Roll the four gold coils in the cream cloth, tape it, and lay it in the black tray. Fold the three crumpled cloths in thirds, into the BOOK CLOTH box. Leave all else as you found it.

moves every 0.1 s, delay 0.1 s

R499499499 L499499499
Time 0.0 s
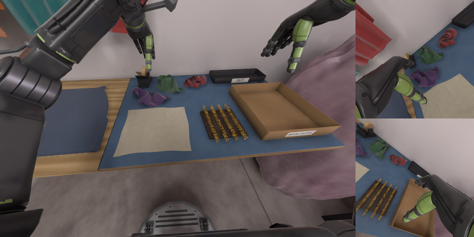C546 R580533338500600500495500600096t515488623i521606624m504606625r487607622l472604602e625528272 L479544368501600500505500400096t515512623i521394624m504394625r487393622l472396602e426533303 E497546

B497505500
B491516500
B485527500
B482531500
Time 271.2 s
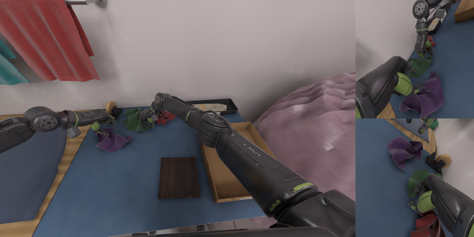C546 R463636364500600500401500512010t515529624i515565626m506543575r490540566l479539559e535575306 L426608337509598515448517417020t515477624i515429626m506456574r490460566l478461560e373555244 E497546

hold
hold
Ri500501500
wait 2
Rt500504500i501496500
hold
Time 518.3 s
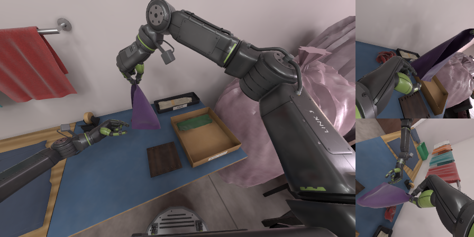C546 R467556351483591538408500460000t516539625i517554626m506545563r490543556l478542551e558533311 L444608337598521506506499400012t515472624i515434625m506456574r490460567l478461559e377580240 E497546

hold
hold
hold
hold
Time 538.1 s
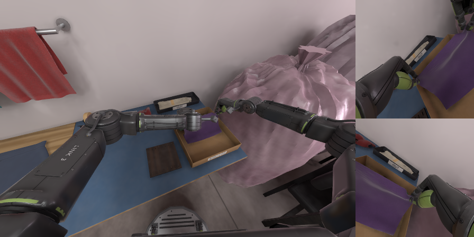C546 R569626383484596522462473589000t515539625i517554626m506545563r490543556l478542551e618564286 L517624363493597524510525404000t515461625i517448626m506455563r490457556l478458551e449571306 E497546

R495514507502503497500 L495514508
R495511505501502498500 L496512506500502500500
R497508503e492501508 L498508503
R498503501500501499500e495499505 L498503501
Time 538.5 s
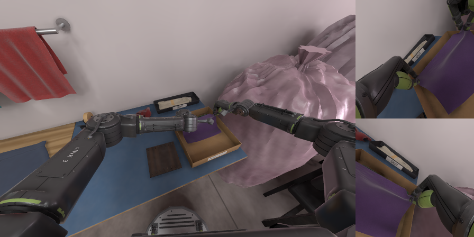C546 R567632386487596524464473589000t515539625i517554626m506545563r490543556l478542551e614567289 L515630366493597525507525404000t515461625i517448626m506455563r490457556l478458551e448574306 E497546

hold
L499499499
hold
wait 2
R498502498 L499502498
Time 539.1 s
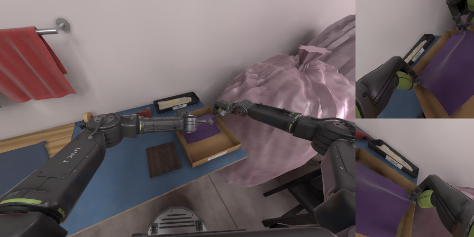C546 R567633387488596524465474590000t515539625i517554626m506545563r490543556l478542551e613567291 L515631367493597525507526404000t515461625i517448626m506455563r490457556l478458551e448574306 E497546

R498505498 L499505498500501499500
R499508497 L500509497
R499510495501501499500 L500511496
R499510494 L501511494501501500500
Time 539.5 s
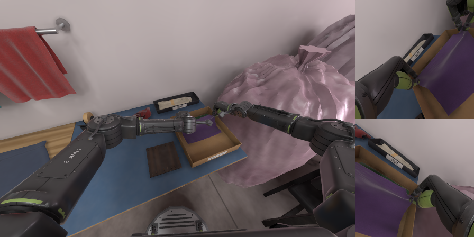C546 R567635387488596524465474590000t515539625i517554626m506545563r490543556l478542551e613568291 L515634366494597525506525403000t515461625i517448626m506455563r490457556l478458551e448576305 E497546

R500510493 L502510494
R502508491501501500500 L502509491501501500500
R503508488502501500500 L502508489502501500500e504504499
R503508487503501500500 L503508488502501500500
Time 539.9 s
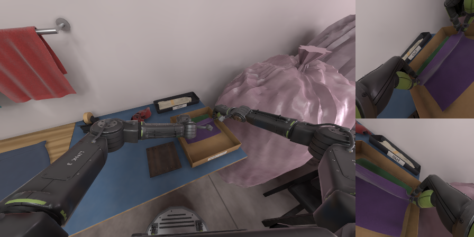C546 R568640384489596525465473590000t515539625i517554626m506545563r490543556l478542551e614572288 L517639364494596526505526404000t515461625i517448626m506455563r490457556l478458551e449579304 E497546

R503508487503501500500 L504507488502501500500
R504507487502501499500 L503508488502501500500
R503507488502501499500 L503509488503501500500
R502508489503501500500 L503509488
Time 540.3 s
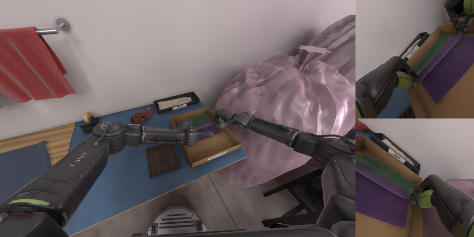C546 R570644379490595529467470589000t515539625i517554626m506545563r490543556l478542551e617577283 L518643359495595529503529404000t515461625i517448626m506455563r490457556l478458551e450581303 E497546

R503510489 L503509489502500500500
R503509489502500501500 L503508490502500501500
R502509490 L503508491502500501500
R502507492502500500500 L502507492
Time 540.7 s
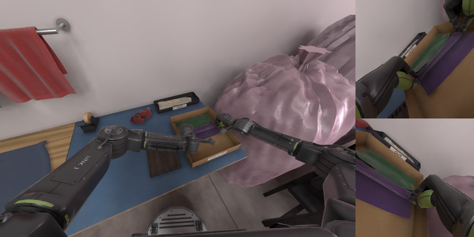C546 R571648375490594532467467589000t515539625i517554626m506545563r490543556l478542551e619583278 L520647355494594532503533405000t515461625i517448626m506455563r490457556l478458551e451585302 E497546

R501504495 L500505494501500500500
R500502497 L499502497
hold
hold
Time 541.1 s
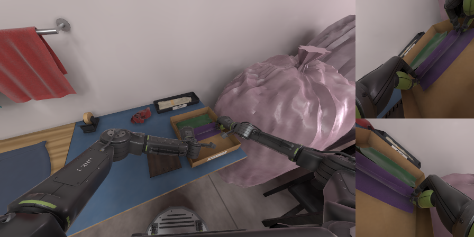C546 R572651373490594533467465588000t515539625i517554626m506545563r490543556l478542551e619586275 L521650353494594534503534406000t515461625i517448626m506455563r490457556l478458551e452587301 E497546

hold
R500499497 L500499497
R500499495501500501500 L501500495501500500500
R501500494502501501500 L501501494503500500500
R501501493503501501500 L501501494504500501500
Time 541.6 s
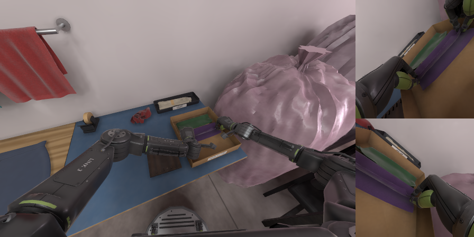C546 R572651373490594534468465588000t515539625i517554626m506545563r490543556l478542551e619586274 L521650352494594534503534406000t515461625i517448626m506455563r490457556l478458551e453587301 E497546

R502501493504500501500 L502501493504500501500e504509495
R502501493504500501500 L502501493504500501500e504511494
R501500494503500501500 L501501494503500500500e502511494
R500500495503500500500 L501500496503500500500e501509495
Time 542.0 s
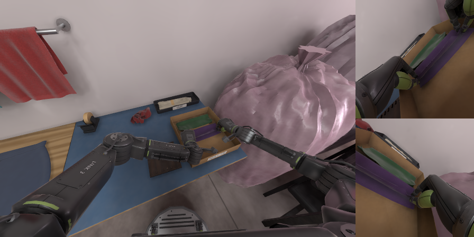C546 R573652370488592539469460586000t515539625i517554626m506545563r490543556l478542551e620590269 L522651350492592539502540408000t515461625i517448626m506455563r490457556l478458551e454591299 E497546

R500500497 L499500497e501506496
hold
R500498499
hold
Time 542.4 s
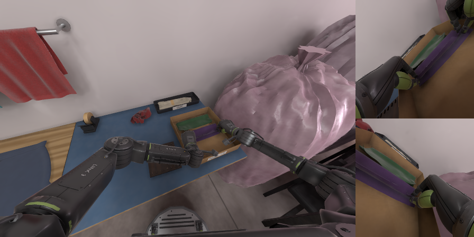C546 R573652369488591541468458585000t515539625i517554626m506545563r490543556l478542551e620593267 L522651349492591542502542409000t515461625i517448626m506455563r490457556l478458551e454594298 E497546

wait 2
Rt502521492i503479491 Lt502479492i504520491
Rt501512495i501487495m500499503r500499502l500500501 Lt502487495i502511495m500501503r500501502l500501501
Rt500498498i499502498m500498507r500498506l500499503 Lt501501498i500495499m500502507r500502506l501502505
Rt500489499i498513500m500500508r500499506l501498505 Lt500510499i498485500m500500508r500501506l501503506
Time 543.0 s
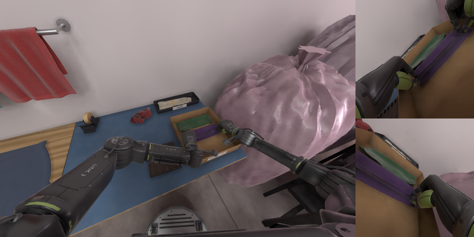C546 R574652369488591541468458585000t514539625i516554626m506544565r490542557l478542552e620593267 L522651349492591542502542409000t515461625i516447626m506456565r490458557l478459552e454594297 E497546

Rt501488500i499514500m500500507r500499504l500499504 Lt501512500m500500507r500501504l501502506
Ri499510500m500500505r500500502 Li499490500m500500505r500500502
Rt500496500m500500502r500500502l500500502 Lt500504500i500497500m500500502r500500502
Ri500499500m500500501r500500502 Lm500500501r500500502l500500502
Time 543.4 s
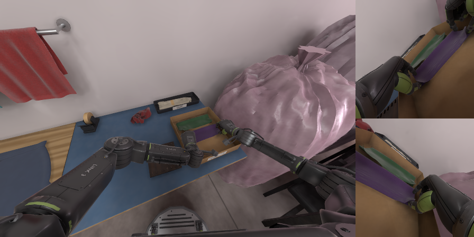C546 R574652369488591541468458585012t515528624i515566625m506543574r490541562l478540556e620593267 L522651349492591542502542409012t515472624i515434625m506457573r490459563l479461558e454594297 E497546

Rr500500502l500500502 Li500501500r500500502
Rr500500502 Li500501500m500500501
Lr500501501
Rr500499501 Lr500501501
Rl501499501
hold
R499498498 L500498498
R501494494 L501495494e500505497
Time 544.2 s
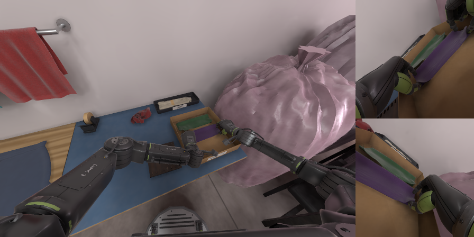C546 R574652369488591541468458585012t515527624i515566626m506544574r490540566l479539559e620593267 L522651349492591542502542409012t515472624i515434625m506456574r490460566l479461560e454594297 E497546

R503490490 L503491490e499509495
R503487489 L502487489
R502485490 L502484490
R501480492 L502481492
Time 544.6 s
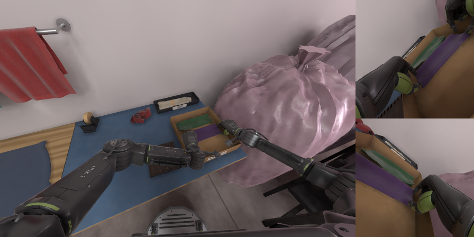C546 R575648366488591541468458585012t515527624i515566626m506544574r490540566l479539559e623590264 L523647346492591542502542409012t515472624i515434625m506456574r490460566l479461560e453595296 E497546

R500477492 L501477493
R498471493 L501470494
R497466493 L500466495
R496464494 L500465496e501484509
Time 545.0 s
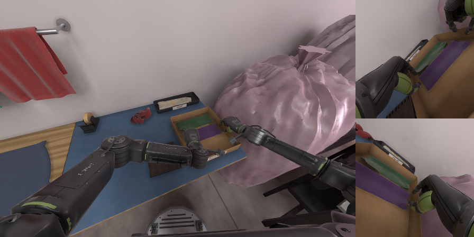C546 R575637363488590541469458585012t515527624i515566626m506544574r490540566l479539559e627584262 L524636343492591542502542409012t515472624i515434625m506456574r490460566l479461560e452593298 E497546

R495467495 L500468497
R497480497 L500480498
R498493498
hold
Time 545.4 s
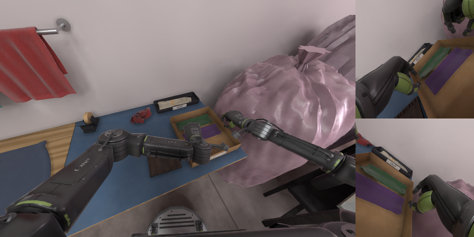C546 R574627361489591541469458585012t515527624i515566626m506544574r490540566l479539559e630577261 L525626342492591542502542409012t515472624i515434625m506456574r490460566l479461560e452587301 E497546

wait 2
R499498499
R498497500 L497498500
R496495500500499500500 L494496502499499500500
R493493500499498501500 L488494505499498499500
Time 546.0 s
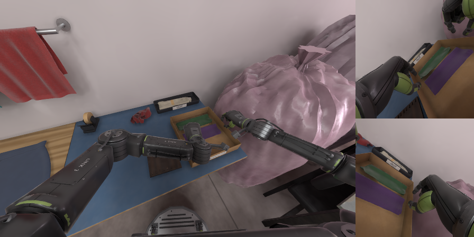C546 R573627362488591541469458585012t515527624i515566626m506544574r490540566l479539559e630577261 L524626342492591542502542409012t515472624i515434625m506456574r490460566l479461560e451587301 E497546

R490490501498497501500e500490508 L482493507499497498500
R487486502498496500500 L476491510499496498500
R484484503498494500500 L472489513499496498500
R481483503497493501500 L468490514499496498500e475492501
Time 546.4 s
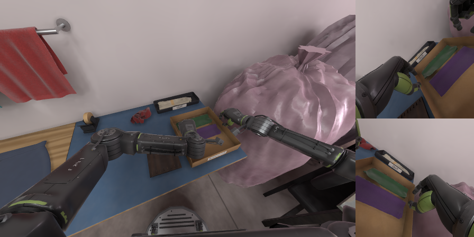C546 R570623362486591538466459585012t515527624i515566626m506544574r490540566l479539559e629574264 L517624346492591540507540409012t515472624i515434625m506456574r490460566l479461560e446586301 E497546

R480483503497493501500 L467491514498495498500e474491500
R479484502497493501500 L466492515499495498500e474493498
R479485502497493501500 L466494515499496498500e474494497
R479486502497493501500 L466496515499497498500
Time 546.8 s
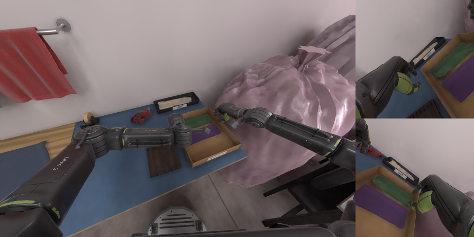C546 R562617364481593532457462582012t515527624i515566626m506544574r490540566l479539559e628570270 L504620352493592537515538409012t515472624i515434625m506456574r490460566l479461560e434583301 E497546

R479488501497492501500 L466497514500497499500
R478489501497492501500 L465498514501497499500
R478491501497492502500 L465500515500497499500
R478492501497492502500 L466500515500497499500e479494493
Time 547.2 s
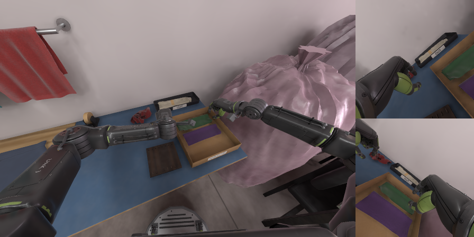C546 R553612365476594525449466579012t515527624i515566626m506544574r490540566l479539559e625568277 L489619359493593537519537409012t515472624i515434625m506456574r490460566l479461560e423581298 E497546

R477493500497491501500 L466501514500497499500e480493493
R476493500498491501500 L465501514501497500500e481495492
R476494500498491502500 L465502514500497500500e482497491
R476494499497490502500 L465503514500497500500e484497492
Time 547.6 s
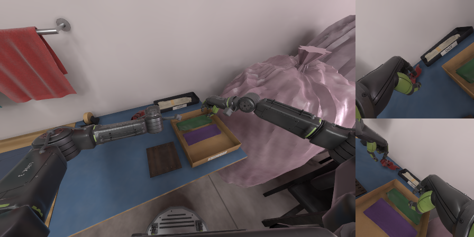C546 R543609365471594518440468573012t515527624i515566626m506544574r490540566l479539559e621568283 L475620366492593536524537410012t515472624i515434625m506456574r490460566l479461560e414579295 E497546

R476494499497490501500 L466504514500497500500e485497492
R475494499498490501500 L465504514501497500500e486497492
R475495499498490502500 L466505514501498500500
R476496499498490502500 L467507513500498501500
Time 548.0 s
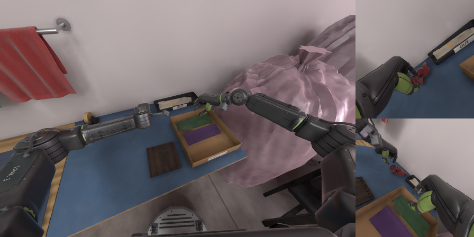C546 R533607365467594509430469564012t515527624i515566626m506544574r490540566l479539559e615569289 L460622373490593536528537411012t515472624i515434625m506456574r490460566l479461560e407578291 E497546

R478497499498491502500 L469507512500498501500
R481498498498492501500 L475506510
R485499498498494501500 L480505507500499500500
R490499498499496501500 L487503504
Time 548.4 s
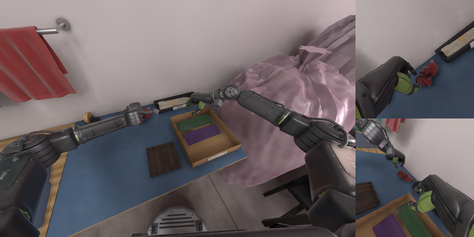C546 R523606365464593502423469555012t515527624i515566626m506544574r490540566l479539559e608572295 L447625378489593536530537412012t515472624i515434625m506456574r490460566l479461560e403578288 E497546

R495499499 L492501502500499501500
R498498499500499500500 L497500500
hold
R500499499
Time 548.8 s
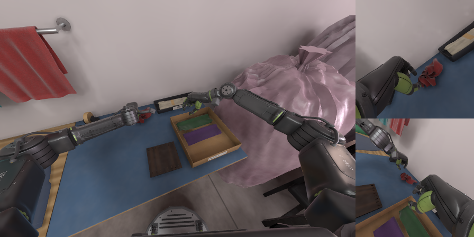C546 R520606365463593499421469552012t515527624i515566626m506544574r490540566l479539559e605573297 L443626380487593535530537412012t515472624i515434625m506456574r490460566l479461560e402578287 E497546

L500499499
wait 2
R501499499
L501499500
R501499499
hold
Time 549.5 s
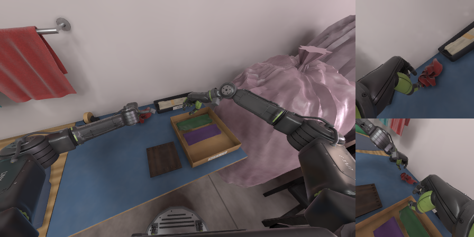C546 R520606365463593499421469552012t515527624i515566626m506544574r490540566l479539559e605573297 L443626380487593535530537412012t515472624i515434625m506456574r490460566l479461560e402578287 E497546

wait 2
L500499499500502500500
L499499499500503501500
L498499499500506502500e496494499
L497500500499509503500
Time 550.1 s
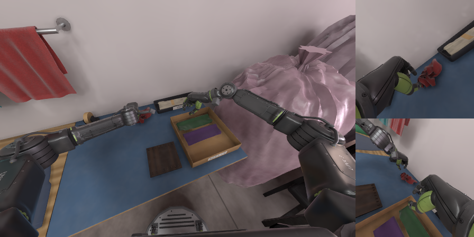C546 R521606365463593499421469552012t515527624i515566626m506544574r490540566l479539559e605573296 L443627380488593535528537412012t515472624i515434625m506456574r490460566l479461560e402578287 E497546

L496501500499511504500
L496503501499513505500
L496504501500515505500
L496505502500515505500
